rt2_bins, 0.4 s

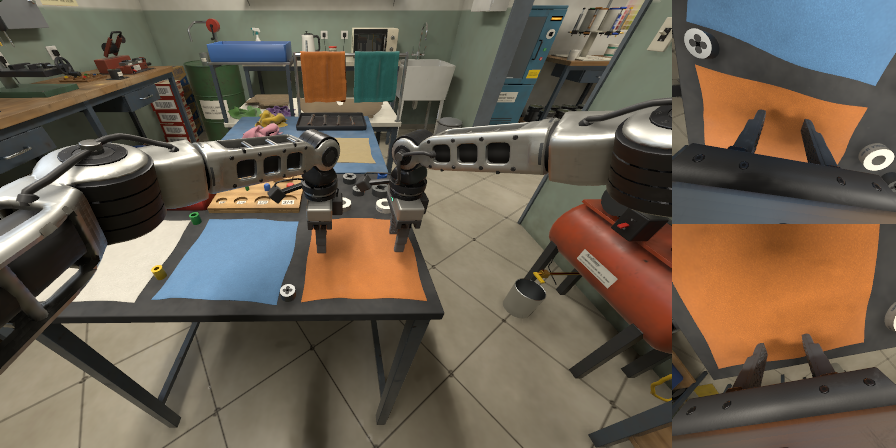R 556 -138 48, 0 0 -100, 100 2 0, 49. L 553 32 48, 0 0 -100, 100 2 0, 50. Base. Head 0 39. Camera 126 0 437, 78 0 -63, 0 -100 0

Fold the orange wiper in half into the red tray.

0 128 126 108 128 128 128 141 128 127 108 128 128 128 139 128 128 128 128 128
